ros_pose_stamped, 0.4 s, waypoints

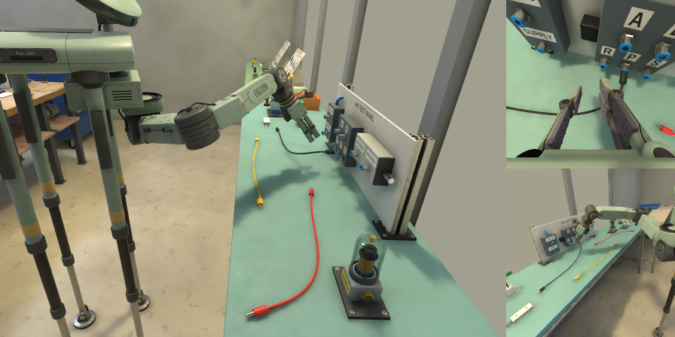R 787 -162 125, 61 -10 -79, -11 -99 4, 30. Base. Camera 189 -1082 503, 34 83 -44, 93 -36 5
pose: {position: {x: 0.7872, y: -0.1615, z: 0.1254}, orientation: {x: 0.944, y: -0.047, z: 0.325, w: 0.039}}
gripper: {position: 0.0297}
base: {forward: 0.0000, left: 0.0000, turn_left: 0.000}

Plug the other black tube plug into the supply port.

pose: {position: {x: 0.7991, y: -0.0161, z: 0.1082}, orientation: {x: 0.908, y: 0.169, z: 0.384, w: -0.003}}
base: {forward: 0.0002, left: -0.0001, turn_left: 0.000}
